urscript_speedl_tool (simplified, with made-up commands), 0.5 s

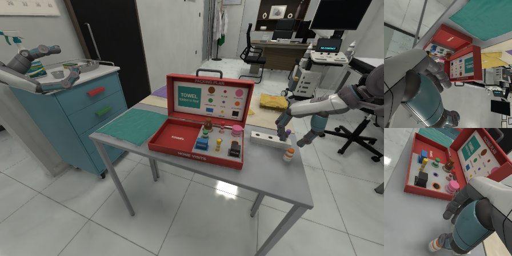R 338 326 389, 0 100 0, -75 0 66, 31, tips 21 32 154, 30 84 155, 6 84 155. L -380 105 476, 66 -28 70, -58 -77 25, 52, tips 21 -22 153, 30 -94 155, 6 -94 154. Base. Head -6 36. Camera 442, 0 59 81, 100 0 0

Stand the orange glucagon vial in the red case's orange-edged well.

right: speedl(in_tool([-0.016, -0.023, 0.040, 0.01, -0.01, -0.07]), a=5)
right: rq_move(186)
right: set_thumb([0.000, 0.000, 0.000])
right: set_index([0.000, 0.000, 0.000])
right: set_middle([0.000, 0.000, 0.000])
left: speedl(in_tool([0.000, 0.000, 0.000, 0.00, 0.00, 0.00]), a=5)
left: rq_move(144)
left: set_thumb([0.000, 0.000, 0.000])
left: set_index([0.000, 0.000, 0.000])
left: set_middle([0.000, 0.000, 0.000])
set_base([0.000, 0.000, 0.000])
set_head([0.00, 0.00])
